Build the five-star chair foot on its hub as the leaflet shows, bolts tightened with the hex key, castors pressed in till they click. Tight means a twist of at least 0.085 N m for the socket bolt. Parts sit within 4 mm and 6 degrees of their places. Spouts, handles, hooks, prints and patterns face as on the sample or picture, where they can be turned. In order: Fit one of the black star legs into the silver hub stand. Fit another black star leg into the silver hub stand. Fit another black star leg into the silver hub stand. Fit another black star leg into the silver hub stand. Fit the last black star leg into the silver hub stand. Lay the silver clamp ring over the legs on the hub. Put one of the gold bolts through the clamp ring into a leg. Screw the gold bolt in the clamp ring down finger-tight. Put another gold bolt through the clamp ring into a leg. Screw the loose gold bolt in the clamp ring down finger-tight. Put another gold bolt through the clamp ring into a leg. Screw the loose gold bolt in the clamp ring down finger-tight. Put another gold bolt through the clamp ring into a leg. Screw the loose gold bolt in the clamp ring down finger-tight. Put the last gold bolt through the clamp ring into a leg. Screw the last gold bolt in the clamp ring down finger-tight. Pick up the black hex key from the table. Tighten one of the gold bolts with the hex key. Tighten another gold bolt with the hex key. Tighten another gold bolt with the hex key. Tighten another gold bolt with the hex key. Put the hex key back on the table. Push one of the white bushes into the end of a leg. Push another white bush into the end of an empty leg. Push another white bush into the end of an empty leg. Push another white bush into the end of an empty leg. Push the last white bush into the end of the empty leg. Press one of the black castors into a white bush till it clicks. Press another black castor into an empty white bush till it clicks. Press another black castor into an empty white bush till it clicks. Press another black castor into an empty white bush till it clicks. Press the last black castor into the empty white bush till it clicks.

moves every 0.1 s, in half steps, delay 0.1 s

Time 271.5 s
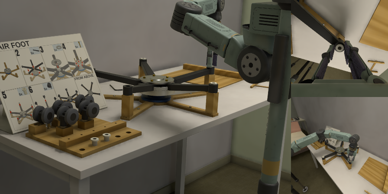C516 R575597740500600499536501593030e539543658

hold
hold
hold
hold
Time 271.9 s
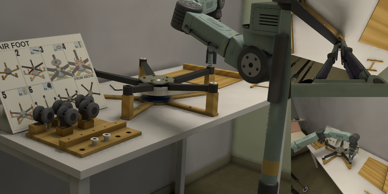C516 R575595740500600499536501593000e539543658

R500502500
R500510500
R500518500
R500522500
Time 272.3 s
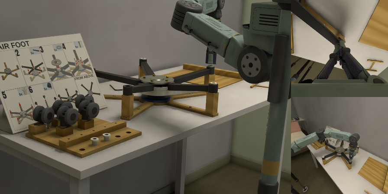C516 R575596740500600499536501593000e539543658

R500520500
R500526500
R500532500
hold
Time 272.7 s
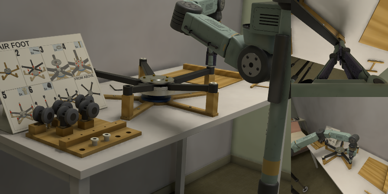C516 R575597740500600500536500593000e539544658

R498530501
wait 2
R500518500
R500506500
R500492500
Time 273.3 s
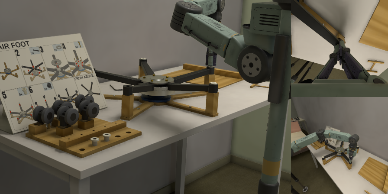C516 R575597740500600500536500593000e539544658

R496480495498500501528
R484466475
R469462451
R449474421
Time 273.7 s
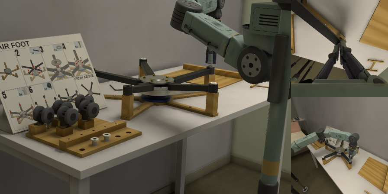C516 R574594738500600499536501593006e538542656

R439492399
R431502389e411496399
R432504391
R431504389
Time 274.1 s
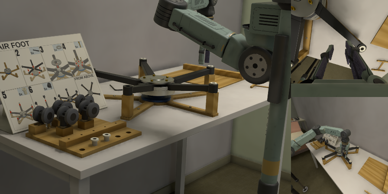C516 R563591719500600499536501593034e522538640

R431504389
R431506387
R432508391
R431510389e461516378
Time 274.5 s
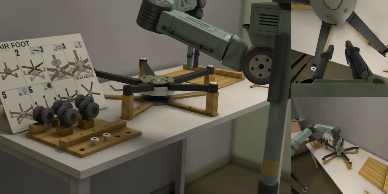C516 R547592694500600499536501593034e507538610

R431512387
R433514389500500500500
R432514391
R432514391
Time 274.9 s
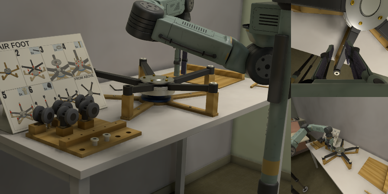C516 R535594674500600500536500593034e503541590

R432514393
R431514389e516534374
R431514389
R432516391
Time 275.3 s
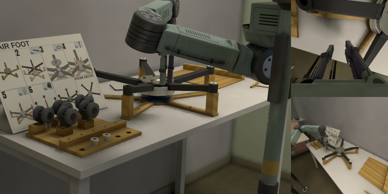C516 R521597652500600500536500593034e505546564

R432518393
R434520392
R431522389
R431522389e564504408
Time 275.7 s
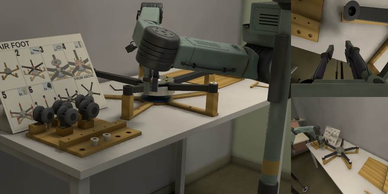C516 R507600630500600500536500593034e513553540

R432522393e565498418
R435522394e559508432
R435524396500500500500e554522442
R432526393
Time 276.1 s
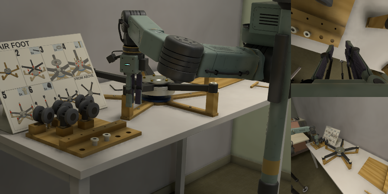C516 R493605607500600500536500593034e526555524

R435526396
R447532414
R460538437
R477538465
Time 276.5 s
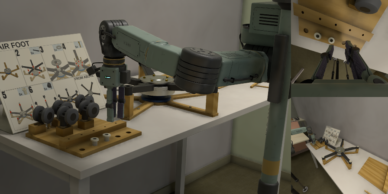C516 R481610587500600500536499593034e535560515

R490532488
R498520499
hold
hold
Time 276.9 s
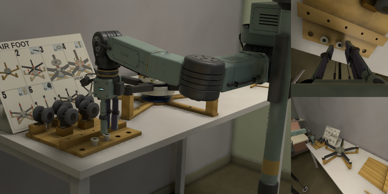C516 R478617582500600500536500593034e536563514

hold
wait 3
R500506500500502500500
R498512501
R498516501
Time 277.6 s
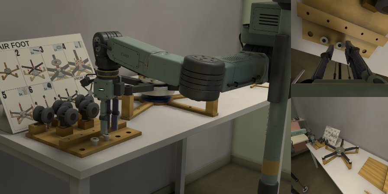C516 R478617582500600500536500593034e536563514

R498516501
hold
R500504500
hold
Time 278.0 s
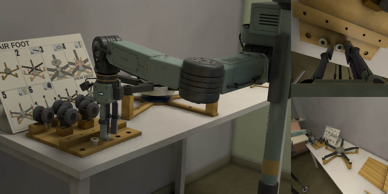C516 R477620582500600500536500593034e536565514

R500500500500500500466
hold
hold
hold
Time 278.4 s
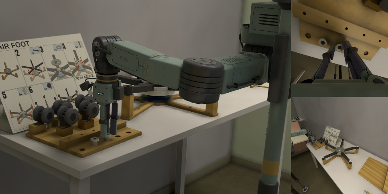C516 R477620582500600500536500593023e536565514

hold
hold
hold
hold
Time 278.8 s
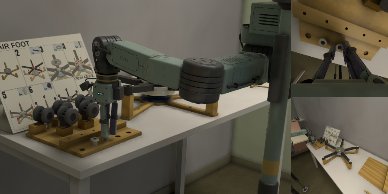C516 R477620582500600500536500593022e536565514

hold
hold
R500488500
R501472504
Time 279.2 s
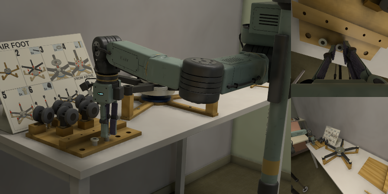C516 R477620582500600500536500593022e536565514

R503450518
R507434538
R516436573
R522444602
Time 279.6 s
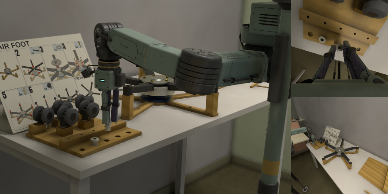C516 R478609587500600500536500593022e534560515

R525454618e436472565
R526456622
R527456624
R526456622
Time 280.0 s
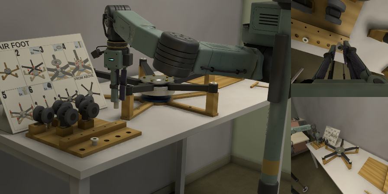C516 R484599612500600499536501593022e522553528

R527458619
R526458615
R522462602
R518470589
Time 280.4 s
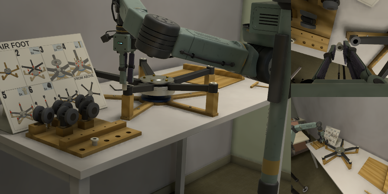C516 R489591636500600499536501593022e511545547

R510494553
R506510527
R502514508
R501506502
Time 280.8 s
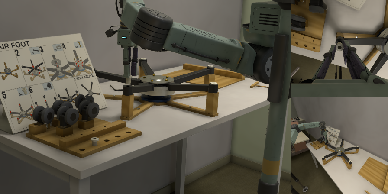C516 R491590646500600500536500593022e507542558

hold
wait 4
R498502501
R496504501
R498508501
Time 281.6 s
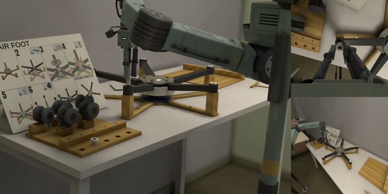C516 R491590646500600500536500593022e507542558

R500510500
R500514500
R500518500
hold
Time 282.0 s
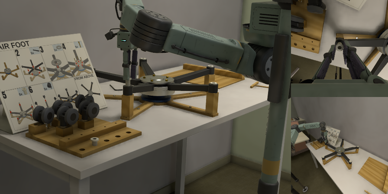C516 R491592646500600500536500593022e507543558

hold
hold
R500514500
R500520500
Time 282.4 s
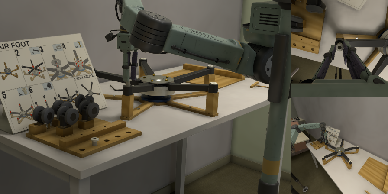C516 R491593646500600500536500593022e507544558

R500528500
R500532500
R500536500
R500536500
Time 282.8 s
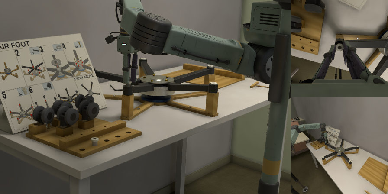C516 R491595646499600500536500593022e507545558

R500530500
hold
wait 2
R500510500
R500502500499500498510
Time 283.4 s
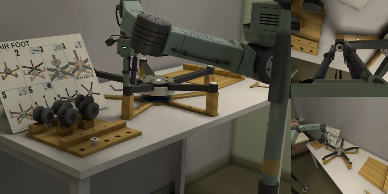C516 R491597646499600500536500593022e506546558

R500500500499500498508
hold
hold
hold
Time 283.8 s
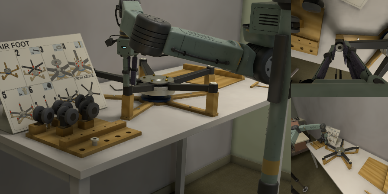C516 R491597646500600500536500593022e506546558

hold
hold
hold
R500498500
R500492500
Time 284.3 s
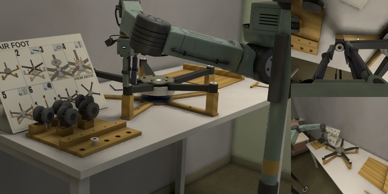C516 R491597646500600500536500593030e506546558

R500486500500500500470
hold
R500496500
hold
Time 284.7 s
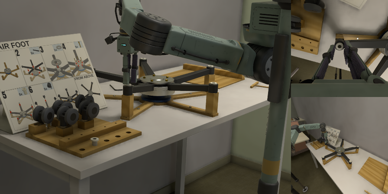C516 R491595646500600500536500593023e507545558

hold
hold
R500502500
R498510501
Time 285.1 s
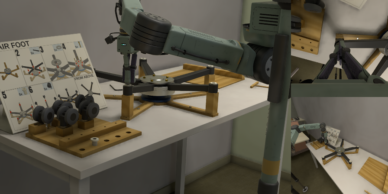C516 R491595646500600500536500593000e507545558

R500518500
R500520500e497516497
R500518500e497516497
R500524500
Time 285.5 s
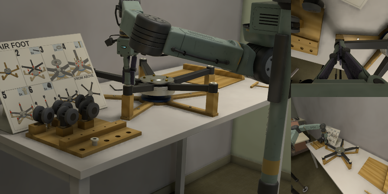C516 R491597646500600500536500593000e506546558

R500530500
hold
hold
R499516498
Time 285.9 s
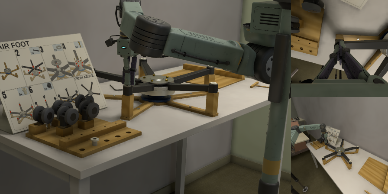C516 R491597646500600500536500593000e506547558

R499504498
R499492498
R498480494500500500528
R491472471
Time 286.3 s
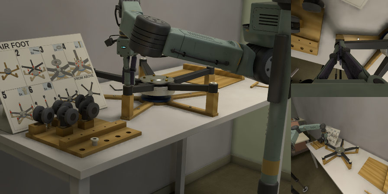C516 R491596646500600500536500593000e506546557

R485476444
R475498411
R470520394
R466532385
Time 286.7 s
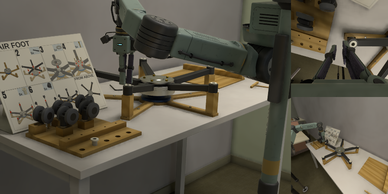C516 R486595630500600500536500593026e512547544

R466534379
R467532383
R467532383e552534428
R467534383
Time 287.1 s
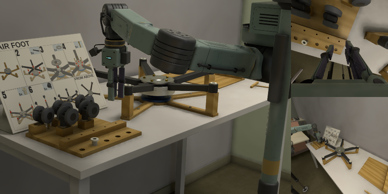C516 R480601609500600501536499593034e520551531

R467534383
R467532384
R469532388
R474538407
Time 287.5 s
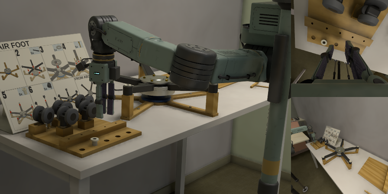C516 R473607584500600501536499593034e531558518

R481542437
R490540466
R496530487
R499516498
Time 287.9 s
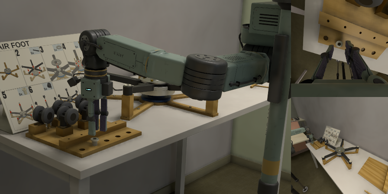C516 R470615572500600500536499593034e537562513

R501506502
hold
hold
hold
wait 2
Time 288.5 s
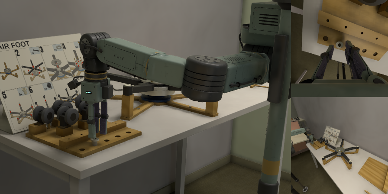C516 R470617572500600500536500593034e537563513

R496506501
R494514502
R496518501
R498518501
hold
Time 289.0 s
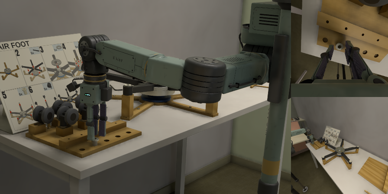C516 R469619573500600500536500593034e537564513

R500504500
hold
R500500500500500500466
hold
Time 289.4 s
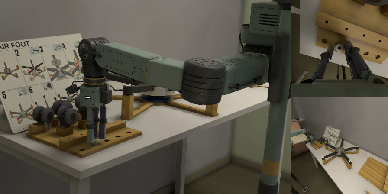C516 R469620573500600500536500593034e537565513

hold
hold
hold
hold
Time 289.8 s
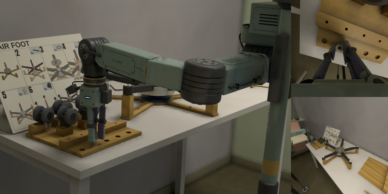C516 R469620573500600500536500593022e537565513

hold
hold
hold
hold
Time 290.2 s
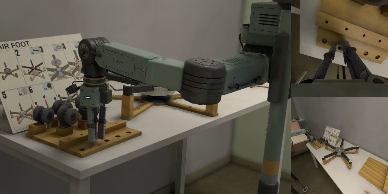C516 R469620573500600500536500593022e537565513

R500488500
R500474500
R500452506
R499434517
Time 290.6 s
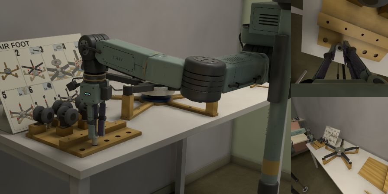C516 R469617573500600500536500593021e537564513

R496420543
R493418569
R492422590
R492432598e451436561
